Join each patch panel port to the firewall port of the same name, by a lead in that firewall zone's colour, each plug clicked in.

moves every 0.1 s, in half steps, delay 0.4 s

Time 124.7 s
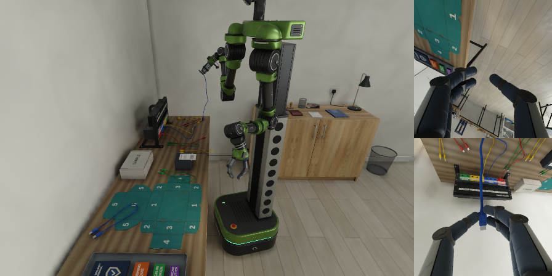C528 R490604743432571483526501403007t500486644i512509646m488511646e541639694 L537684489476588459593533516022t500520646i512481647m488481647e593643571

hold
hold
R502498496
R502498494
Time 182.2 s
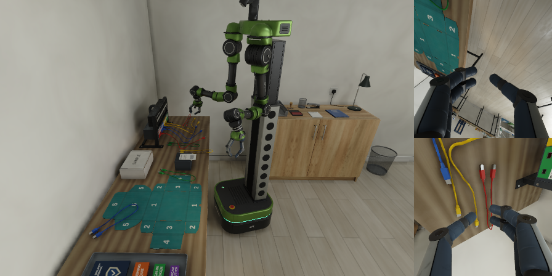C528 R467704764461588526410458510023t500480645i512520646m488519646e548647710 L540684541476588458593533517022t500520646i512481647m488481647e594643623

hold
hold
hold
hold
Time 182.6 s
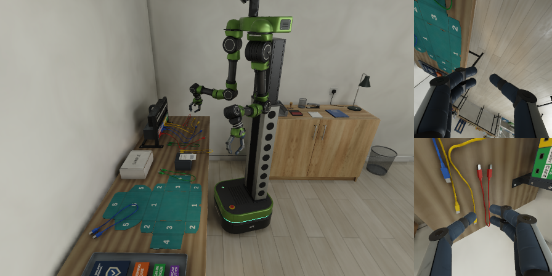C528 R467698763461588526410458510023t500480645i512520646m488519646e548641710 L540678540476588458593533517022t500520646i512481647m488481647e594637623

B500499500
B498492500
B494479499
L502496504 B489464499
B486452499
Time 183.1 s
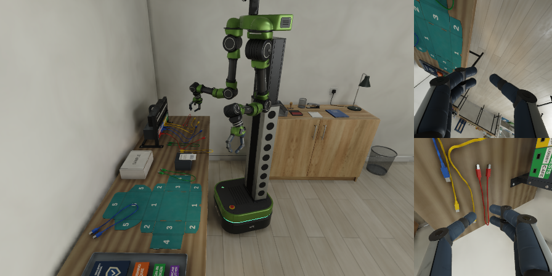C528 R467697763461588526410458510023t500480645i512520646m488519646e548639710 L540677541476588458593533517022t500520646i512481647m488481647e594635623

B485446498
B485446498
B486451498
B489461499
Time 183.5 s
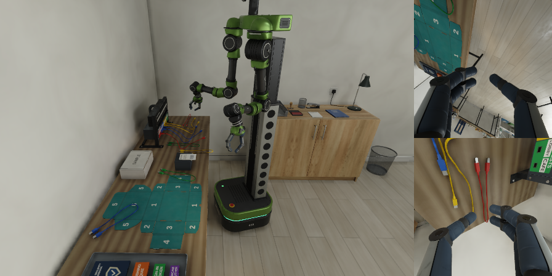C528 R467696770461588527410458510023t500480645i512520646m488519646e549639718 L540678546476588459593533517022t500520646i512481647m488481647e595635631

B493475499
hold
hold
hold
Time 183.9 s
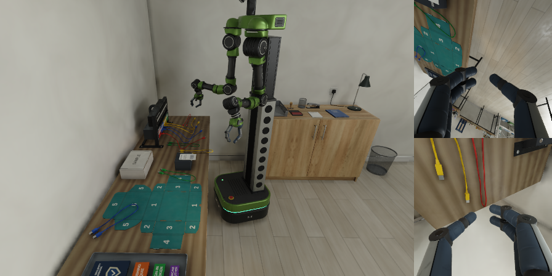C528 R469697797461589526410458511023t500480645i512520646m488519646e550639741 L540676573476588458593533516022t500520646i512481647m488481647e595635654

hold
hold
hold
hold
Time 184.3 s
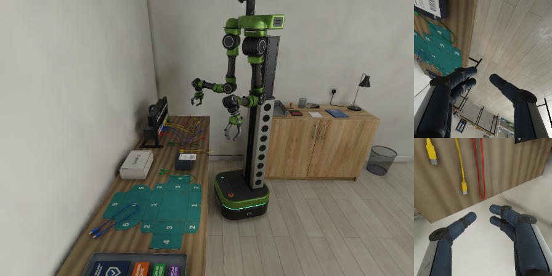C528 R469697802461588526410458511023t500480645i512520646m488519646e551639748 L540677579476588458593533516022t500520646i512481647m488481647e595635661

hold
hold
hold
hold
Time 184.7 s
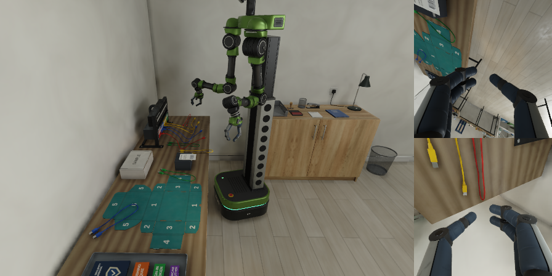C528 R469696802461588526410458511023t500480645i512520646m488519646e550639748 L540677578476588459593533516022t500520646i512481647m488481647e595635660

hold
hold
R502502502
R500514500496502494500
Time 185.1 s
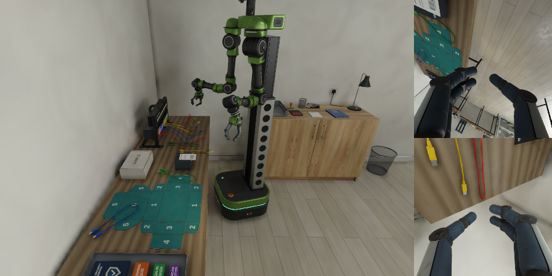C528 R469696802461588526410458511023t500480645i512520646m488519646e550639748 L540677578476588459593533516022t500520646i512481647m488481647e595635661

R500528500491504487500
R498548500485508477500
R496564500482510471500
R496580500480510467500
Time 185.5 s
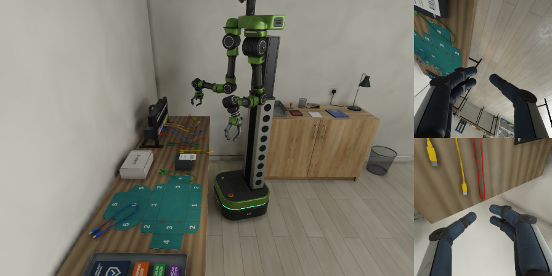C528 R469697802461588526410458511023t500480645i512520646m488519646e550639748 L540677578476588459593533516022t500520646i512481647m488481647e595635660

R496588500480510467500
R496580500482510467500
R498564500484510471500
R500544500488508475500
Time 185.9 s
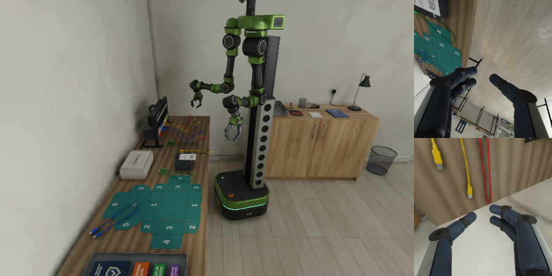C528 R469703802471593522407467516023t500480645i512520646m488519646e544639751 L540677578476588459593533516022t500520646i512481647m488481647e595635660

R500528498489506479500
R502516498
hold
hold
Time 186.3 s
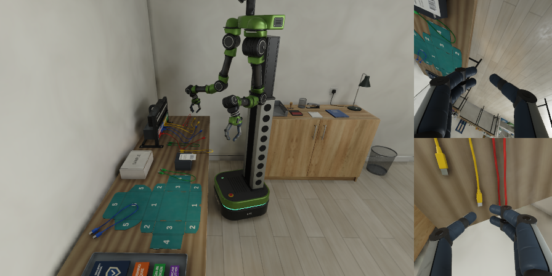C528 R468717802490599513404487524023t500480645i512520646m488519646e530636759 L540677578476588459593533516022t500520646i512481647m488481647e595635660

R502498500
hold
hold
hold
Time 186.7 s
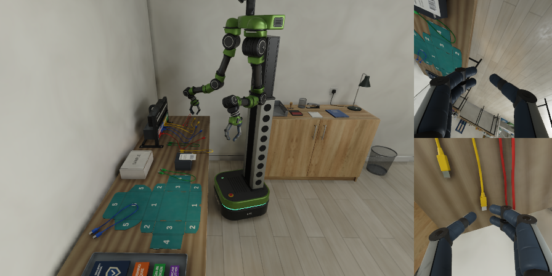C528 R468721801499600509404497527023t500480645i512520646m488519646e523634763 L540677578476588459593533516022t500520646i512481647m488481647e595635661

R496516494
R493534488
R491550485498500502500
R493554488
R495550492
R498542496
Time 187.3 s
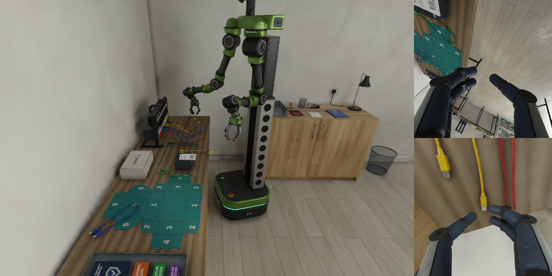C528 R468721801499600509404497527023t500480645i512520646m488519646e522634763 L540677578476588459593533516022t500520646i512481647m488481647e595635660

R500526498
hold
hold
hold
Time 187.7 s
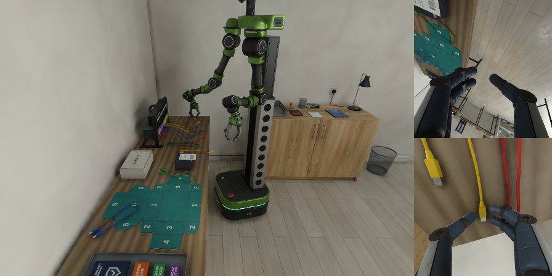C528 R467729799499600508404497527023t500480645i512520646m488519646e517632765 L540677578476588459593533516022t500520646i512481647m488481647e595635660

Rt500505500i500495500m500495500
hold
Rt500505500i500495500m500495500
Rt500505500i500495500m500495500
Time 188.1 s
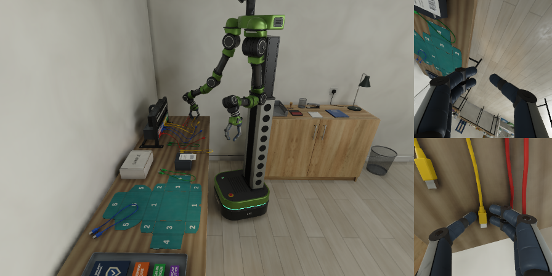C528 R467733799499600508404497527022t500480645i512520646m488519646e515631766 L540677578476588459593533516022t500520646i512481647m488481647e595635661

Rt500505500i500495500m500495500
Rt500499500i500495500m500499500
Rt500499500i500495500
Rt500504499i500498499m500496499
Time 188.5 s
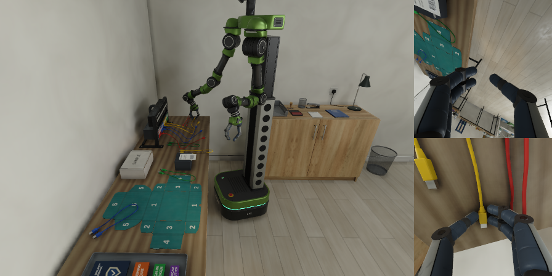C528 R466733799499600508404497527014t500484645i512515647m488515647e515630766 L540677578476588459593533516022t500520646i512481647m488481647e595635660

Rt500509497i500497498m500494498
Rt500511496i500496497m500493497
Rt500508497
hold
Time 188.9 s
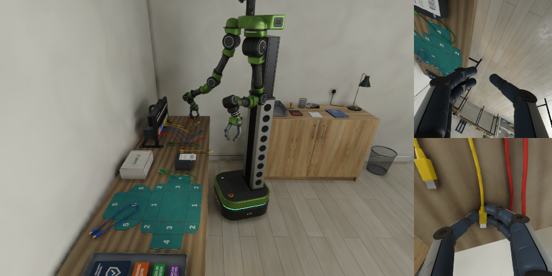C528 R466733799498600508404496527010t500485646i512511647m488513647e515630766 L540677578476588459593533516022t500520646i512481647m488481647e595635661

hold
R502482500
R502462500500496500500
R502434500502486504500
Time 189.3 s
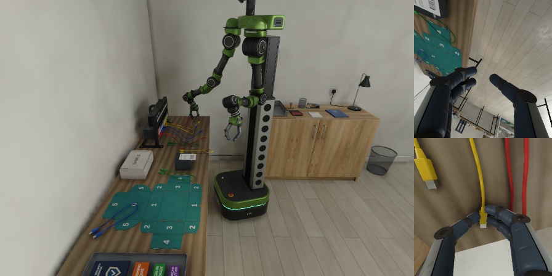C528 R467733799499600508404497527008t500487645i512512646m488513647e515631766 L540677578476588459593533516022t500520646i512481647m488481647e595635661

R502414498502476506500
R502398494507462516500
R503388488510452525500t500508497i500494498m500492497
R501380480514442529500
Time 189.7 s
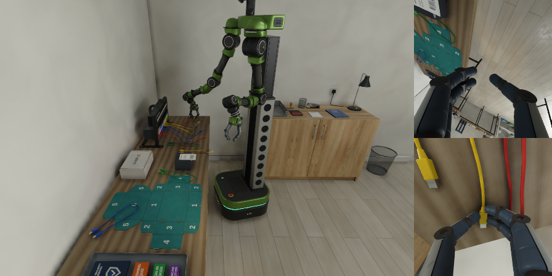C528 R466731799498600508404496526008t500487645i512512646m488513647e516631765 L540677578476588459593533516022t500520646i512481647m488481647e595635661

R496374470516438529500
R491374459517434523500
R483376449517432519500
R474388434515430513500
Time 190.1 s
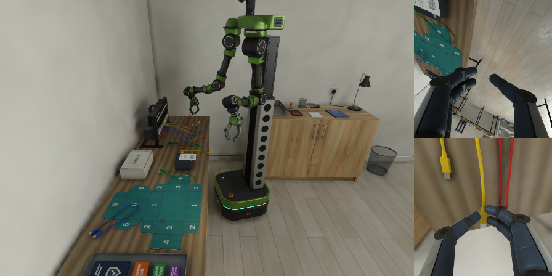C528 R466717799490599509401489509008t500487645i512512646m488513647e528636758 L540677578476588459593533516022t500520646i512481647m488481647e595635661

R465404418513430509500
R458430401510434503500
R453454389508440499500
R449476383504444496500
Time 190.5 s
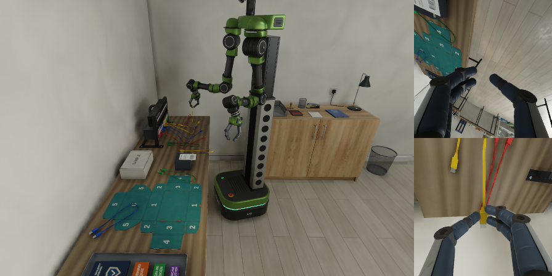C528 R464697794472596511406476474008t500487645i512511646m488513647e543639751 L540677578476588459593533516022t500520646i512481647m488481647e595635660

R446490378502448494500
R444496378503450492500
R444498376503452492500
R446498376503452490500
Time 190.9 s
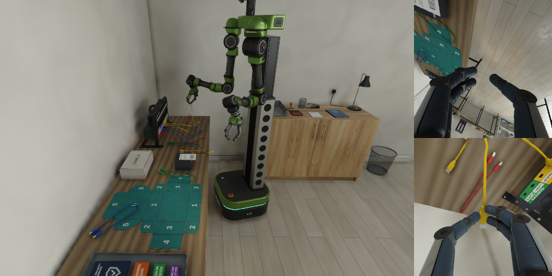C528 R458684779467594506423476441008t500487645i512511646m488513647e546639748 L540677578476588459593533516022t500520646i512481647m488481647e595635660

R446498376505452490500
R446498376505454488500
R444496376507456486500
R444496374507458484500
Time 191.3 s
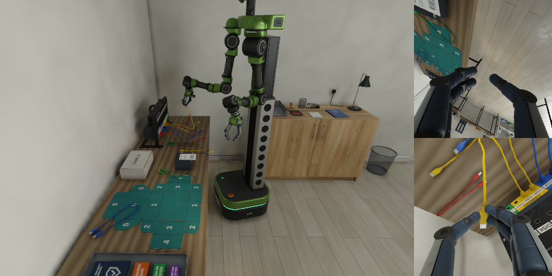C528 R449683760470595499442481421008t500487645i512511646m488513647e540639748 L540677578476588459593533516022t500520646i512481647m488481647e595635660

R444496374509460483500
R446496378509462483500
R445496384509464483500
R444502404509464487500
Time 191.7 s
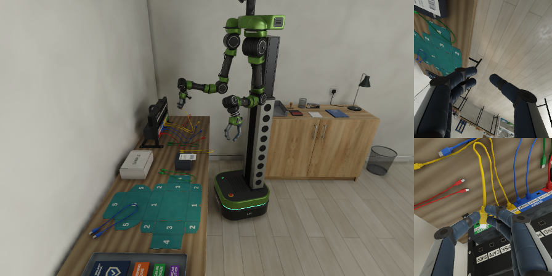C528 R440683740477597495463487408008t500487645i512511646m488513647e530637743 L540677578476588459593533516022t500520646i512481647m488481647e595635661

R440512428509464491500
R445520458506468496500
R451524479504474498500
R466516494502484500500
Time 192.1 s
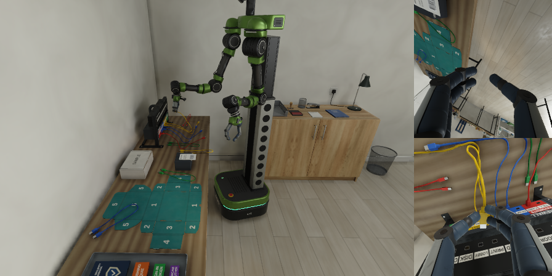C528 R431683720488599497483495402008t500487645i512511646m488513647e515632735 L540677578476588459593533516022t500520646i512481647m488481647e595635661

hold
hold
R502500502
hold
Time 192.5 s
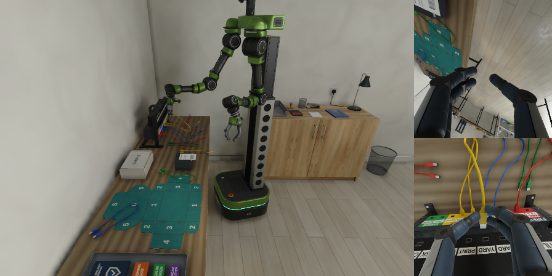C528 R421686711493600499500499400008t500487645i512511646m488513647e505625728 L540677578476588459593533516022t500520646i512481647m488481647e595635661

hold
hold
R490498503498496500500
R480498505494494498500
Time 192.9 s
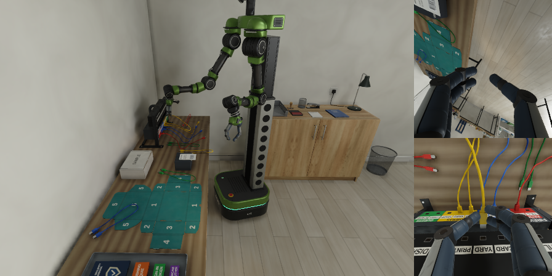C528 R419687711493600499504500400008t500487645i512511646m488513647e503624727 L540677578476588459593533516022t500520646i512481647m488481647e595635661

R470498506490494495500
R470498506490494495500
R478498505492496497500
hold
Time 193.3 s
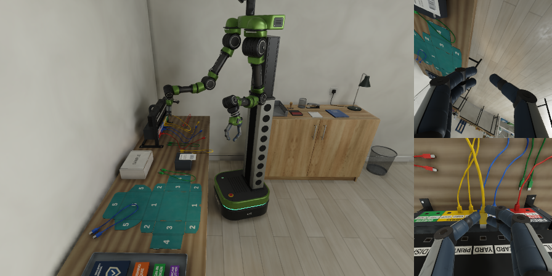C528 R418687711493600499505499400008t500487645i512511646m488513647e503624727 L540677578476588459593533516022t500520646i512481647m488481647e595635661

R498498502498498500500
hold
hold
hold
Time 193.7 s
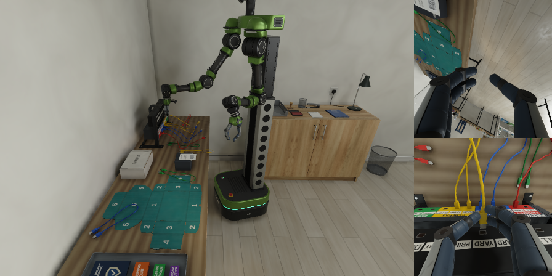C528 R414687712495600494508494400008t500487645i512511646m488513647e498621728 L540677578476588459593533516022t500520646i512481647m488481647e595635661

R502500502
hold
hold
hold
R498498500
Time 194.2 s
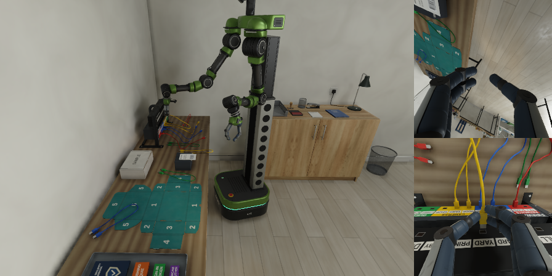C528 R413687712495600493509494401008t500487645i512511646m488513647e498621728 L540677578476588459593533516022t500520646i512481647m488481647e595635661

R492498501
R488498501
R486498501
R488498501
R488498501
R490498501
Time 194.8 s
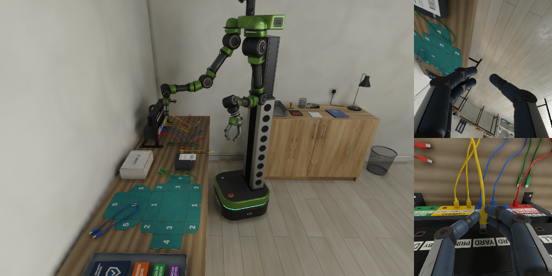C528 R413687712495600493509494401008t500487645i512511646m488513647e498621728 L540677578476588459593533516022t500520646i512481647m488481647e595635661

R492498501
R490496501
R490498501
R488498501
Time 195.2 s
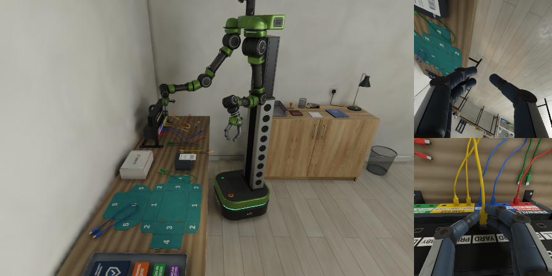C528 R410687712495600494509494401008t500487645i512511646m488513647e495619727 L540677578476588459593533516022t500520646i512481647m488481647e595635661

R490498501
hold
R494496502
hold
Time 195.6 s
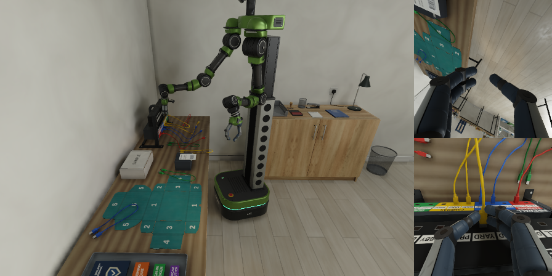C528 R409687712496600493509494401008t500487645i512511646m488513647e493617727 L540677578476588459593533516022t500520646i512481647m488481647e595635661

hold
hold
hold
R492500501500500506500t500510496i500493497m500491497
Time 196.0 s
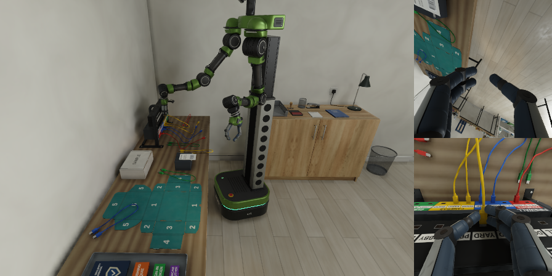C528 R409687712496600494509494401008t500487645i512511646m488513647e492616727 L540677578476588459593533516022t500520646i512481647m488481647e595635661

R490500501499500512500t500512495i500491497m500489496
R488500503499500512500
R484500503t500512495
R480500503
R476498502
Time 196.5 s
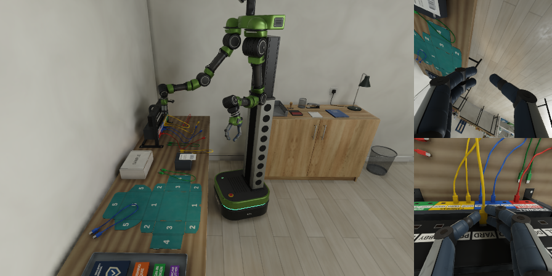C528 R408687712495600494509494401007t500488645i512511646m488513647e492616727 L540677578476588459593533516022t500520646i512481647m488481647e595635661

R474498502
R476500502
hold
hold
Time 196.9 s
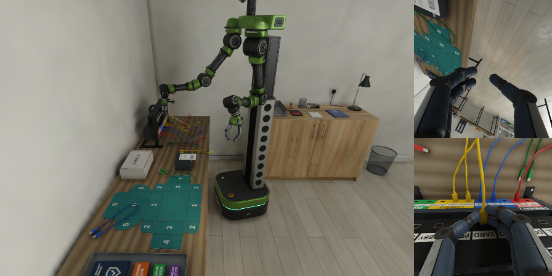C528 R408687712492599493509494401007t500488645i512511646m488513647e494618727 L540677578476588459593533516022t500520646i512481647m488481647e595635660

R480500501
hold
hold
hold
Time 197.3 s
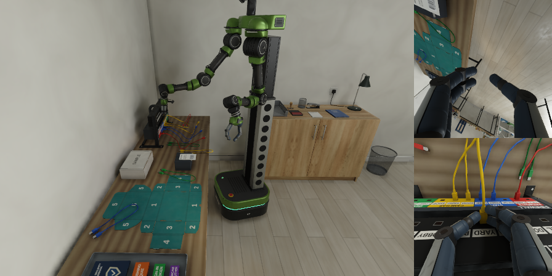C528 R407687712492599493509494401007t500488645i512511646m488513647e492616727 L541677578476588459593533516022t500520646i512481647m488481647e595635660

R490500501
R500500502
R502500502t500507497i500495498m500493497
Rt500499499i500502499m500501499
Rt500493501i500507501m500506500
Rt500492501i500508501m500506500
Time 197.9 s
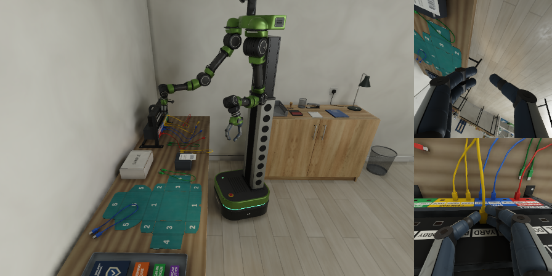C528 R407687712492599493509494401007t500488645i512511646m488513647e492616727 L540677578476588459593533516022t500520646i512481647m488481647e595635660

Rt500493501i500507501m500506500
Rt500497500i500503500m500505500
hold
Rm500503501
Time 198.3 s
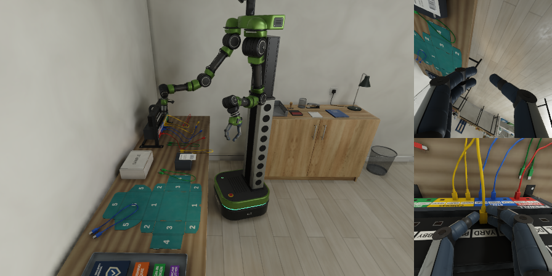C528 R407687712491599493509494401015t500484645i512515646m488516646e494618727 L539677578476588459593533516022t500520646i512481647m488481647e595635660

hold
R502500500m500501501
Rm500498500
hold
hold
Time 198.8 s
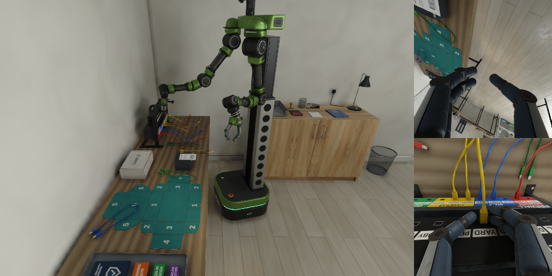C528 R407687712491599493509494401024t500479645i512520646m488521647e494618727 L540677578476588459593533516022t500520646i512481647m488481647e595635661

R512476503
R524456504498506502500
R544442507490518503500
R564444508482534507500
R584462509475548508500
R598484510471558510500
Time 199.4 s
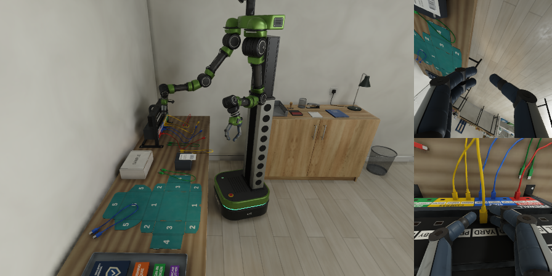C528 R407686712491599493509494401023t500479645i512520646m488520647e494618727 L540677578476588459593533516022t500520646i512481647m488481647e595635661

R606508511469562512500
R607522513467562516500
R607532515469562516500
R607536517469564514500
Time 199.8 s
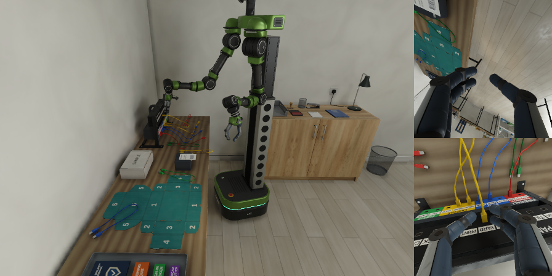C528 R417678713484598486491485402023t500479645i512520646m488520647e504625731 L540677578476588459593533516022t500520646i512481647m488481647e595635661

R603542519471566508500
R599544520474568504500
R595548520476570498500
R593548520476570494500
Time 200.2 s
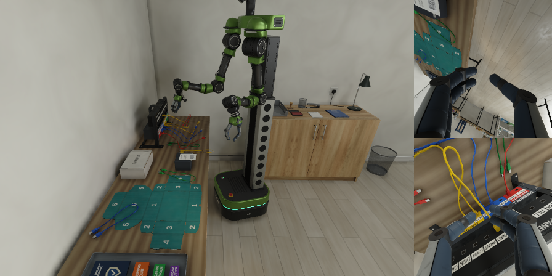C528 R433681714470593477461466414023t500479645i512520646m488520647e522634738 L540677578476588459593533516022t500520646i512481647m488481647e595635661

R593548518479570491500
R593546518481570487500
R591546518485570483500
R591546520487570479500
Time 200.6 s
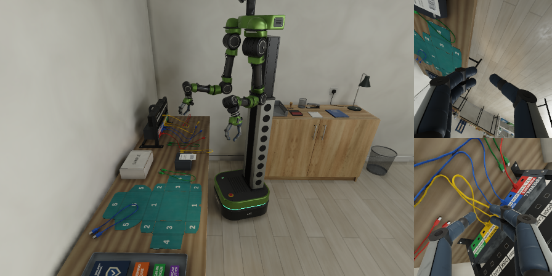C528 R449688717459588478434454440023t500479645i512520646m488520647e540639744 L540677578476588459593533516022t500520646i512481647m488481647e595635661

R589546520490568475500
R587548518492568471500
R579550517494566468500
R571554515498564464500
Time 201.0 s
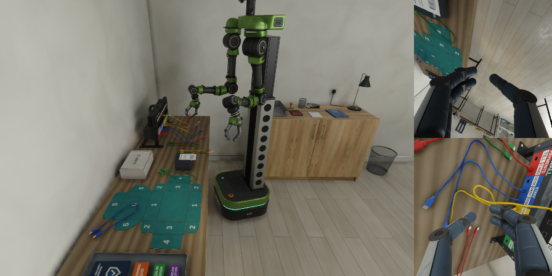C528 R463696720457589485414455475023t500479645i512520646m488520647e553639748 L540677578476588459593533516022t500520646i512481647m488481647e595635660

R559558512500560462500
R548562509502554462500
R532560506504548462500
R518556505504540466500
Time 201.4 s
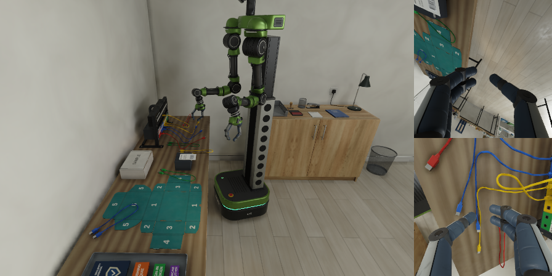C528 R476704723468595496406469511023t500479645i512520646m488520647e560639750 L540677578476588459593533516022t500520646i512481647m488481647e595635660

R508548503504530468500
R504540502504520474500
R500526500503512482500
hold
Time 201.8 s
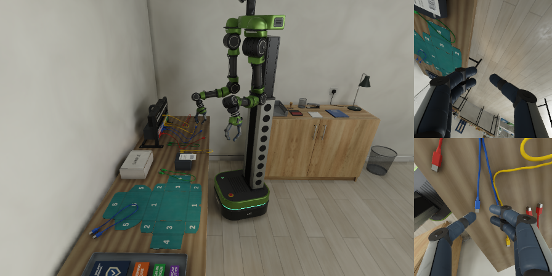C528 R484714725489599504409488539023t500479645i512520646m488520647e557639749 L540677578476588459593533516022t500520646i512481647m488481647e595635660

R502504500
hold
hold
hold
